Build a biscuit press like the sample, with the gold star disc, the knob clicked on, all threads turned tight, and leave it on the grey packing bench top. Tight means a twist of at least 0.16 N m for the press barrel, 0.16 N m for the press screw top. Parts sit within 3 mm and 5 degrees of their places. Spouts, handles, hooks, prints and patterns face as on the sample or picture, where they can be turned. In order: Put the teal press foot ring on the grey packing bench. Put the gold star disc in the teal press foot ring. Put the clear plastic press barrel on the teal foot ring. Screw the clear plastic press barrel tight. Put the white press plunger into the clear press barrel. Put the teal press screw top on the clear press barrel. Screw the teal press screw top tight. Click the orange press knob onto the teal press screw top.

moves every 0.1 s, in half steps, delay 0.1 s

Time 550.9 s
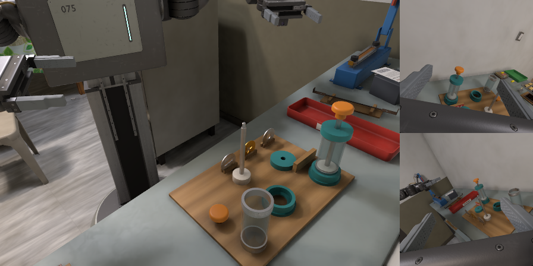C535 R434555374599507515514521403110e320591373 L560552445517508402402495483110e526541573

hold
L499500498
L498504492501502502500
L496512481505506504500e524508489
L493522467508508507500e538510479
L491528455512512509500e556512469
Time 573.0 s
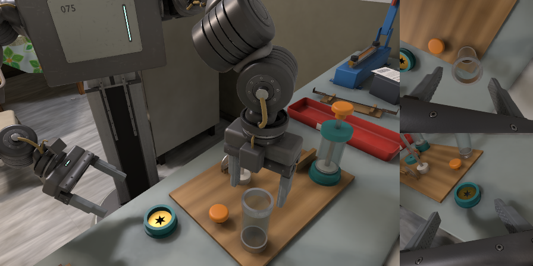C535 R446616357583554486483500401092e334604377 L518597338500600500582500442078e510521400

hold
R520512498498500497500 L501516502500500500494
R540526494497500490500 L500532500
R561544491498500485500 L501546502
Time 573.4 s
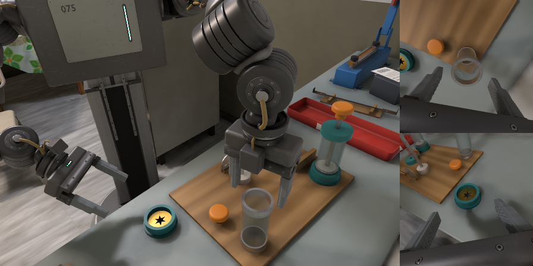C535 R450617356584552485483500401092e336607379 L518600338500600500582500442072e511522400

R568550487498502480500 L503544501
R569548489496502481500 L503536501
R563542490496502484494 L503524501500500500480
R555532492497500490500 L500514500
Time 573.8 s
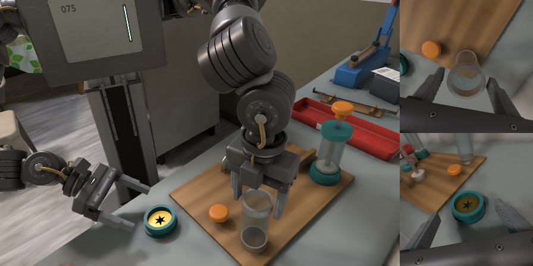C535 R462626354589542484483500402092e345617387 L519607338500600500582500442058e512527400

R547526494499500494500 L500506500
R538520495
R531516494
R518508495
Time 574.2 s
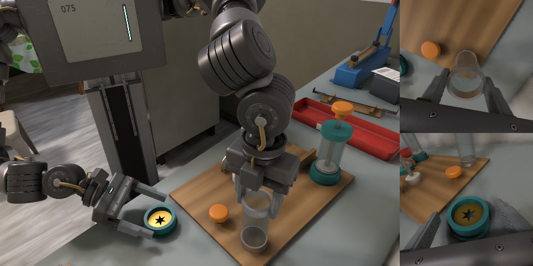C535 R470630353591539484483500402092e351619389 L519607338500600500582500442057e512527400

hold
hold
R500500500500500500474
hold
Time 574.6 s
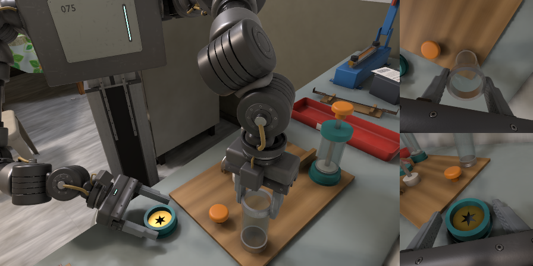C535 R471631353591539484483500402072e352619388 L519607338500600500582500442057e512527400

hold
hold
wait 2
L497484499
L493464499500496500500
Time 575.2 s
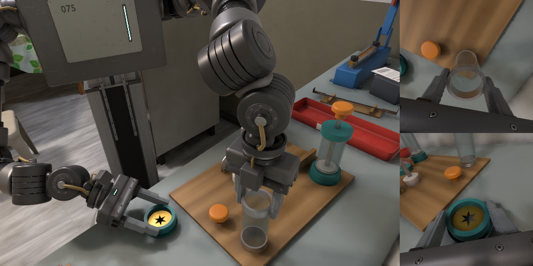C535 R471631353591539484483500402067e352619389 L519607338500600500582500442057e512527400

L476450495500490500500
L454456496500482500500
L421466494500470500500e469470497
L398474497500460500500e470464500
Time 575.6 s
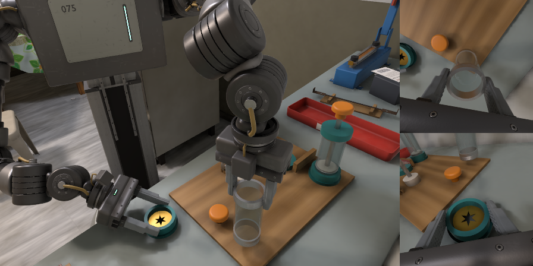C535 R471631353591539484483500402067e352619388 L511599337500600500587500452057e508522400

L380482514500450500500e483454507
L374488533500446500500e498458513
L375494551500446500500e505462513
L383498556501448502500e499472510
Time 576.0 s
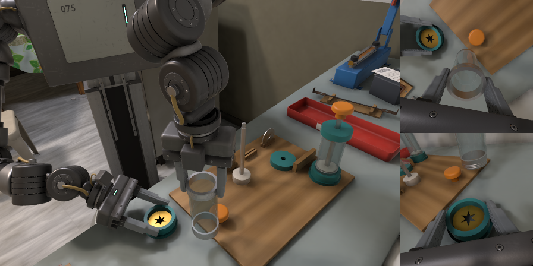C535 R471631352591539484483500402067e352619388 L488596343501600499599499483057e506514401

L398498550501456502500e491480505
L414502543501462502500e488492500
L435508532500472500500e489500497
L455518523500480500500
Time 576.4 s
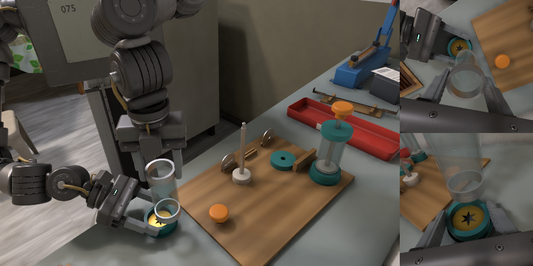C535 R471631353591539484483500402067e352619388 L471597351501600500600499508057e504511402

L476524511501488502500
L491526505
L498518501
hold
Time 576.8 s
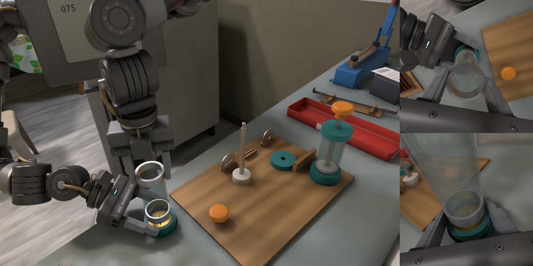C535 R471631353591539484483500402067e352619389 L468601353500600500599500514057e504515400

hold
hold
hold
L503506501
L503512501
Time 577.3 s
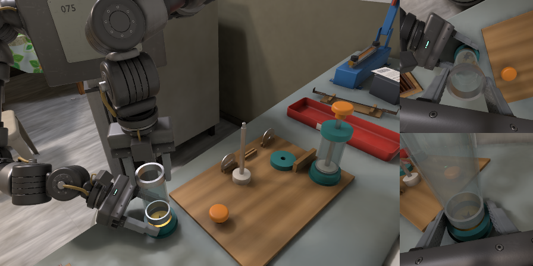C535 R471631353591539484483500402067e352619389 L468602353500600500599500513057e504515400

L501516502
L500514500
hold
hold
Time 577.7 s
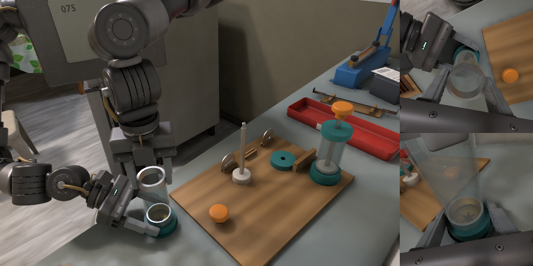C535 R471631353591539484483500402067e352619389 L468604353500600500599500513057e504517400

L502502499499550498500
L502502499500600500500e491478505
L500502500498636501500
L500502500497638499500e483466507
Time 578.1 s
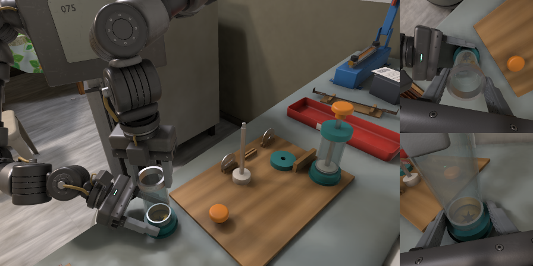C535 R471631352591539484482500402067e352619388 L469604353500600500593500464057e503513401

L500502500499638498500
L500502500500638500500
L500502500500640500500
L500502500500640500500
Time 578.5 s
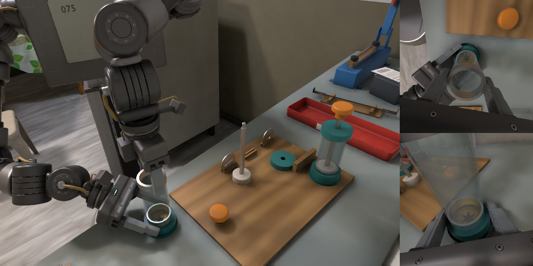C535 R471631353591539484482500402067e352619389 L469604353500600500519500402057e500508402

L500502500500640500500e492490502
L500502500500638500500e500500500
L500502500500638500500e503506498
L500502500500640500500e500502500
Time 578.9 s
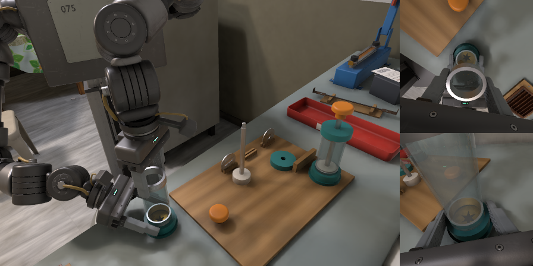C535 R471631353591539484483500402067e352619389 L469604353500600500445500417057e499507402

L500502500500640500500e500502500
L500502500500638500500e502504499
L500502500500638500500e502502499
L501502502500638500500
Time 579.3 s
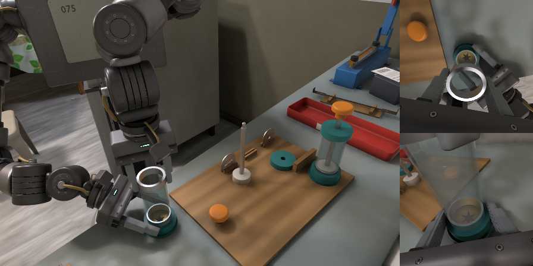C535 R471631353591539484483500402067e352619389 L468604353500600500400500491057e499507402

L501502502500640500500e497498499
L501502502500640500500e502504499
L502502499500640500500e502504499
L502502499500638500500e500502500
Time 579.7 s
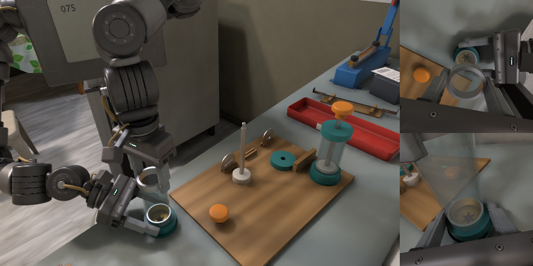C535 R471631353591539484483500402067e352619389 L468604353500600500431500573057e498507402

L502502499500638500500e500500500
L502502499500638500500e502502499
L502502499500640500500e502502499
L502502499500632500510
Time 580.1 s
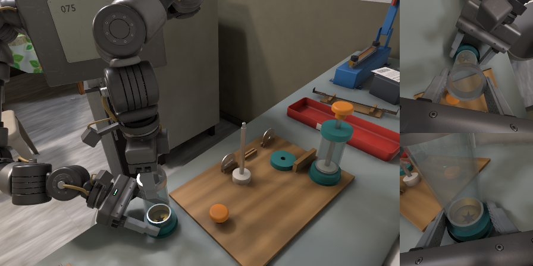C535 R471631353591539484483500402067e352619388 L468605353500600500514500599057e498507402

L500502500500590500508e496498500
L500502500
hold
L502500499500492500500
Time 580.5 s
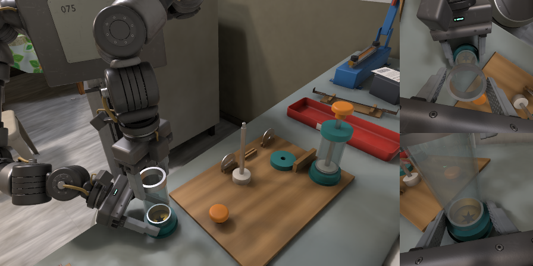C535 R471631353591539484483500402067e352619388 L469605353500600500551500586065e498506402

L500500500500450500500
L500500500500402500500
L498500501500370500500
L500500500500362500500
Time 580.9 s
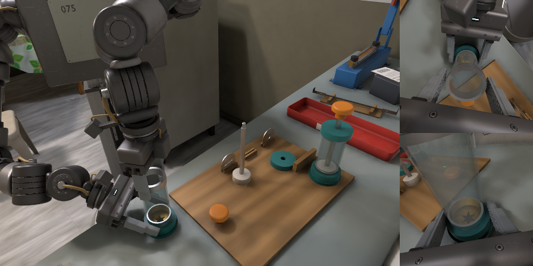C535 R471631353591539484483500402067e352619388 L469605353500600500504500600065e500510401

L500500500500360500500
L500500500500360500500
L500500500500362500500
L500500500500362500500e507516496
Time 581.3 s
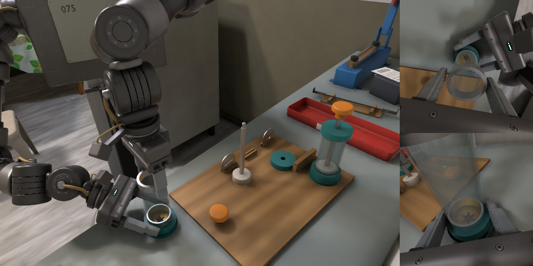C535 R471631353591539484483500402067e352619389 L469605353500600500424500565065e504516400

L501500502500362500500e502504499
L500498500500362500500e500498500
L498500501500362500500e500500500
L500500500500360500500e500500500
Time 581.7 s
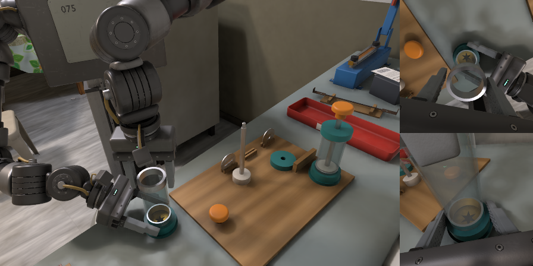C535 R471631353591539484483500402067e352619389 L468605353499600500402499482065e504517400

L502500499500360500500e500500500
L500500500500360500500e500500500
L500500500500362500500e499502498
L500500500500362500500e500500500
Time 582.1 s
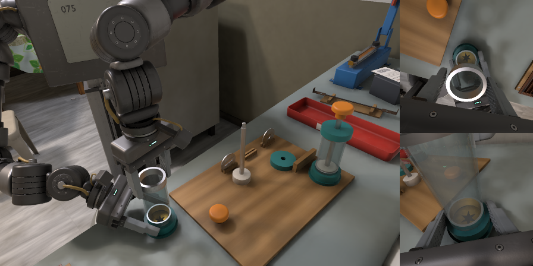C535 R471631353591539484483500402067e352619389 L469605353500600500453500412065e505517400

L500500500500360500500e500500500
L500500500500360500500e500500500
L500500500500362500500e500500500
L500500500500362500500e498498501
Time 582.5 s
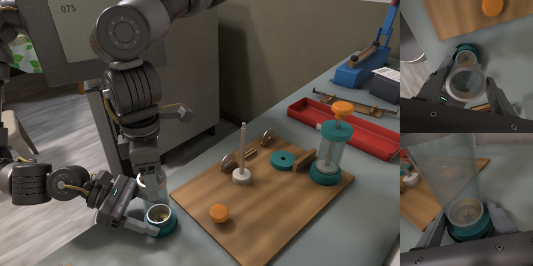C535 R471631353591539484483500402067e352619389 L469605353500600499550499413065e505517400

L500500500500360500500e500502500
L501500502500370500500e498496501
L500500500501410502500
hold
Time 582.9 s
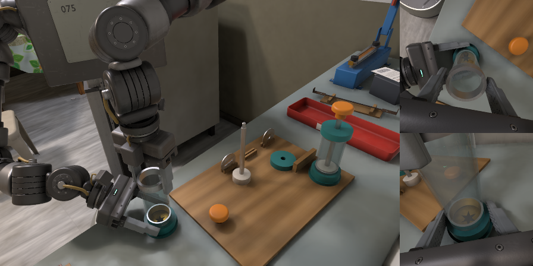C535 R471631353591539484483500402067e352619389 L469605353500600500595500468065e504517400

L500500500500490500500
hold
hold
hold
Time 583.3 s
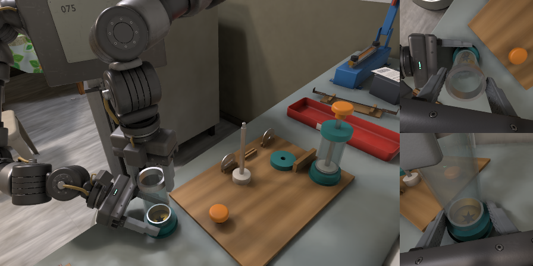C535 R471631353591539484483500402067e352619389 L469605353500600500595499469065e504517400

L500498500500500500487
hold
hold
L500500500
L500500500500528500500
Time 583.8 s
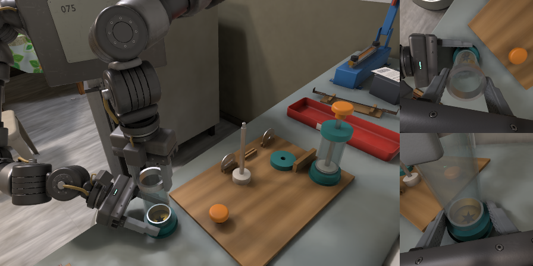C535 R471631353591539484483500402067e352619389 L469605353500600500595499469057e504517400

L500500500500576500500e493480504
L500500500500618500500
L500500500500634500500e483466507
L500500500500638500500
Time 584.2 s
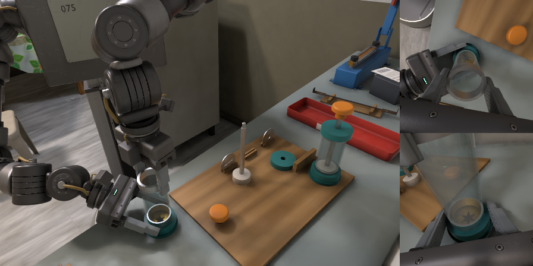C535 R471631353591539484482500402067e352619389 L469605353500600499560500420057e503513401

L500500500500638500500
L500500500500638500500
L500500500500638500500
L500500500500640500500e489488501
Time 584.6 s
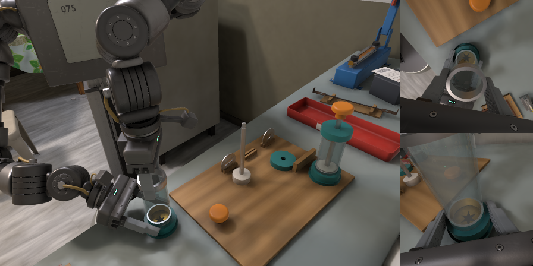C535 R471631353591539484482500402067e352619389 L469605353499600500475499403057e500508402

L501500502499640498500e497500499
L501500502499640498500e499502498
L501500502500638500500e497500499
L500500500500638500500e495500498
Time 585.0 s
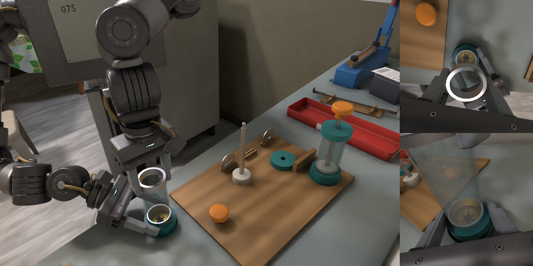C535 R471631353591539484483500402067e352619389 L469605353499600500409499460057e499507402

L500500500499638498500e496504497
L500500500499638498500
L502500499500638500500e498498501
L502500499500640500500e500500500
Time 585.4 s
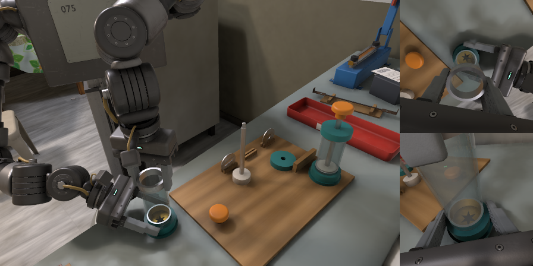C535 R471631353591539484483500402067e352619389 L469605353500600501411499546057e498507402

L500500500500640500500e502504499
L500500500500638500500e500502500
L500500500500638500500e498498501
L500500500500638500500e501498502
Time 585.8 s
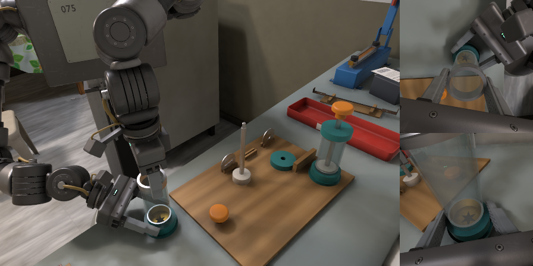C535 R471631353591539484483500402067e352619389 L469605353500600501481499598057e498507402

L500500500498638501500
L500500500500612500510
L500500500500566500508
hold
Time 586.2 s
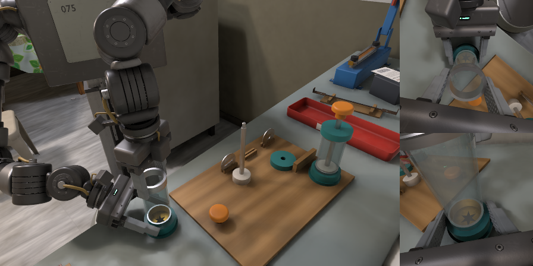C535 R471631353591539484483500402067e352619389 L469606353501600500550499587064e496505402

hold
hold
hold
L500500500500450500500
L500500500500400500500
